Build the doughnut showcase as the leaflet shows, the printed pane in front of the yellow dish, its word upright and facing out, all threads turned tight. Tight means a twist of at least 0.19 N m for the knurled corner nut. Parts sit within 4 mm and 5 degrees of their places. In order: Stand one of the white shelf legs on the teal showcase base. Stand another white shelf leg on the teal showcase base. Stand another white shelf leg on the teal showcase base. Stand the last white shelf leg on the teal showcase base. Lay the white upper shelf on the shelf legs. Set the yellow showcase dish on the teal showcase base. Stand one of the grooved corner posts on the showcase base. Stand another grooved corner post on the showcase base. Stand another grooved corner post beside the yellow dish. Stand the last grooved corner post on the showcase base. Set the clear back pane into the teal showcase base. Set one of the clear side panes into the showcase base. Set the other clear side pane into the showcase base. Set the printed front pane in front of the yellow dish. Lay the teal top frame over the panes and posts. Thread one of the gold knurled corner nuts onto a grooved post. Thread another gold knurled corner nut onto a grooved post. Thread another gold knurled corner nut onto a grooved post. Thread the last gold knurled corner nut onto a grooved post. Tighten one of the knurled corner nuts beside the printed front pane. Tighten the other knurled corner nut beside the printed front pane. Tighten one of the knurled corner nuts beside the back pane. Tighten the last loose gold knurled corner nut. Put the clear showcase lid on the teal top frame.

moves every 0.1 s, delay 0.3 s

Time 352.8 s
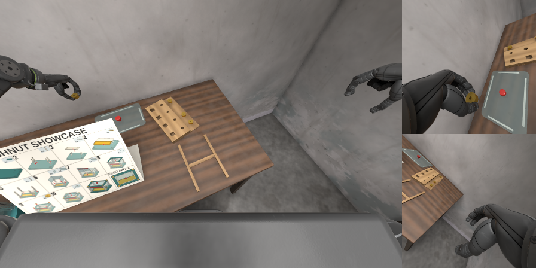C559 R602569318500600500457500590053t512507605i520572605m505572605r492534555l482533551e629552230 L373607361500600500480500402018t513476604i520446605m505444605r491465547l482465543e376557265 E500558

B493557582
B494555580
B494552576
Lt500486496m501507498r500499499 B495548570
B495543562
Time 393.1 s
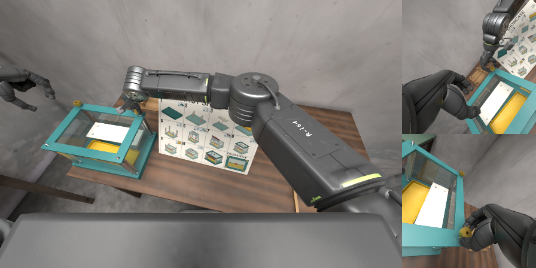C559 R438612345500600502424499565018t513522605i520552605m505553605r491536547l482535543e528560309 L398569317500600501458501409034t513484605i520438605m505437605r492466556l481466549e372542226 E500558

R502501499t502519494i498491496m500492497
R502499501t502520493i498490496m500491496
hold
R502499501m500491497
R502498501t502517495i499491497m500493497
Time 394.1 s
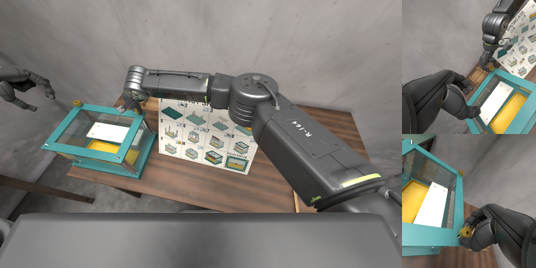C559 R438612346500600502424499565017t513523604i520552605m505553605r491536547l482535543e528561309 L398569317500600501458501409034t513484605i520438605m505437605r492466556l481466549e372542226 E500558

hold
R502501498t501516496i498491497m500493497
R502502498t501518495i498490497m500492497
Rt501520494i498489496m500491496
R501501499
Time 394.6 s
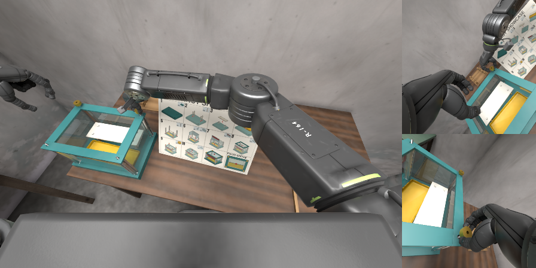C559 R438612346500600502424499565018t513523604i520552605m505554605r491536547l482535543e528561309 L398569317500600501458501409034t513484605i520438605m505437605r492466556l481466549e372542226 E500558

hold
R501501499
hold
hold
hold
R502500500
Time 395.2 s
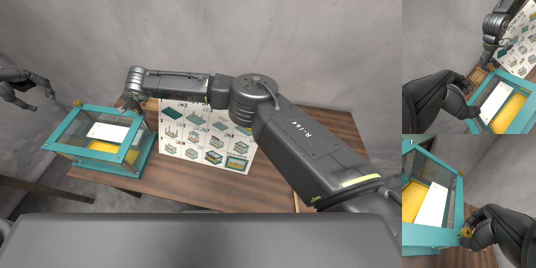C559 R438612346500600502424499565017t512523604i520552605m505553605r491536547l482535543e528561309 L398569317500600501458501409034t513484605i520438605m505437605r492466556l481466549e372542226 E500558

R502499500
R503499500
hold
R503498499t502517495i499491497m500493498
R503499499t501514496i499493497m500495498
Rm500494498
R501501498i498493498
hold
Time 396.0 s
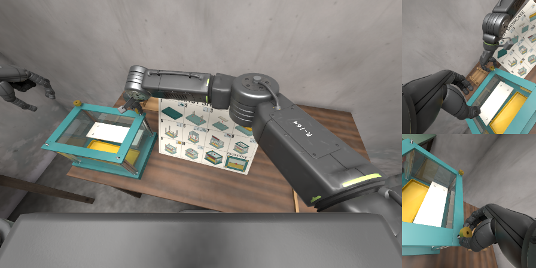C559 R439612346500600502424499565017t512523604i520552605m505553605r491536547l482535543e529561309 L398569317500600501458501409034t513484605i520438605m505437605r492466556l481466549e372542226 E500558

R501502498
Ri499492497
R500501499t502517495i499491497m500492497
R501500499t502519494i499490496m500491496
R502499498i498490496
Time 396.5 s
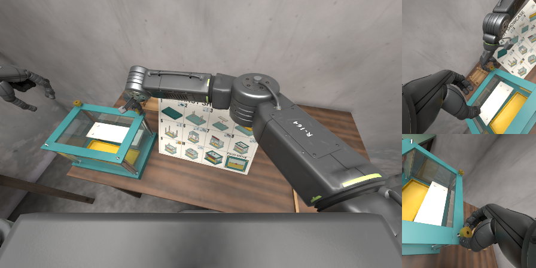C559 R439612346500600502424499565018t512523604i519552605m505554605r491536547l482535543e529561309 L398569317500600501458501409034t513484605i520438605m505437605r492466556l481466549e372542226 E500558

hold
R502498497t503520494
R502498496t502517495i499491497m499492497
R502499497t502514496i499493498m499494498
R501500498
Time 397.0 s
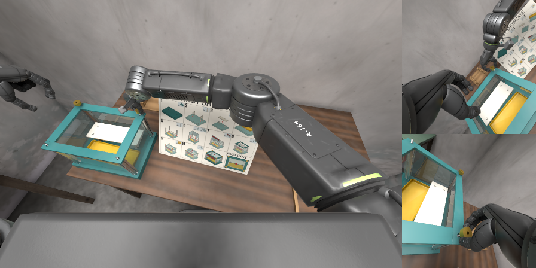C559 R439612346500600502424499565017t512523604i519552604m506553605r491536547l482535543e529561309 L398569317500600501458501409034t513484605i520438605m505437605r492466556l481466549e372542226 E500558

R501501499m500494498
R501502499
hold
Rt501516495i499491497m500493497
R501500499t502518495i499490497m500492497
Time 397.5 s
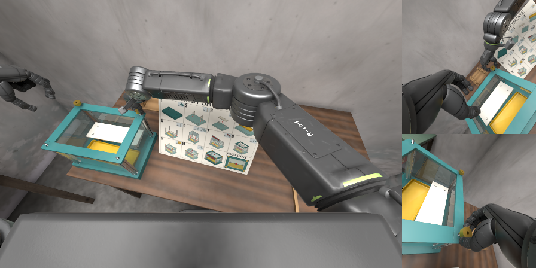C559 R439612345500600502424499565018t513523604i519552605m505554605r491536547l482535543e530561309 L398569317500600501458501409034t513484605i520438605m505437605r492466556l481466549e372542226 E500558

R500499498t502520494i499489496m500491496
hold
R501499497
R501498497i498490497
R500499497t501514496i498493498m500494498
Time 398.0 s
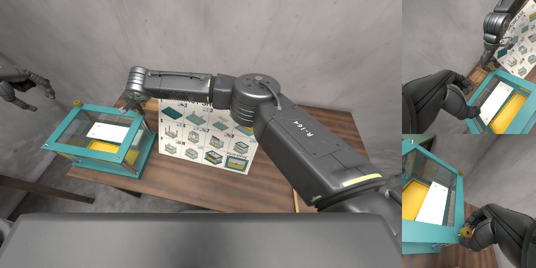C559 R439612345500600502424499565017t513523604i520552605m505553605r491536547l482535543e530561309 L398569317500600501458501409034t513484605i520438605m505437605r492466556l481466549e372542226 E500558

R500500498
hold
R502501499
R501501499
R501501499
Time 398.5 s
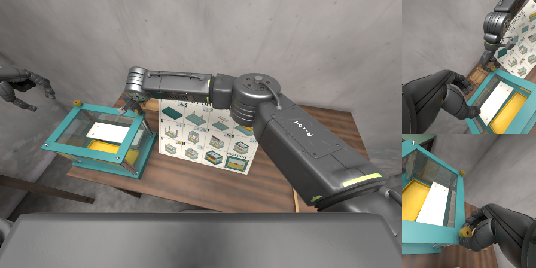C559 R439612345500600502424499565018t513523604i520552605m505554605r491536547l482535543e529561309 L398569317500600501458501409034t513484605i520438605m505437605r492466556l481466549e372542226 E500558

R500501499
R501502498
R501502498
R501502498
R501502499
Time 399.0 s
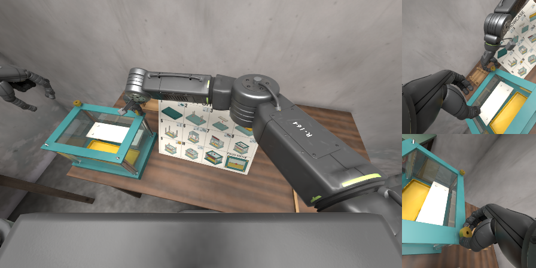C559 R439613345500600502424499565018t513523604i520552605m505554605r491536547l482535543e529562309 L398569317500600501458501409034t513484605i520438605m505437605r492466556l481466549e372542226 E500558

hold
R501501499t501515496
R502502499t501514496
hold
R502503499t502516495i499492497
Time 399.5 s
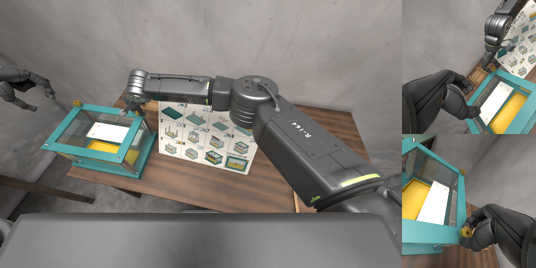C559 R438614345500600502424499565018t513522604i520552605m505553605r491536547l482535543e529562309 L398569317500600501458501409034t513484605i520438605m505437605r492466556l481466549e372542226 E500558

Rt502518494i498491496m500492497
Rt502520494i498490497m500491497
R501502499i498490497
R501501499
hold
R501499499
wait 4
Rt502517495i499492497m500493497
Rt501506499i500497499m500497499
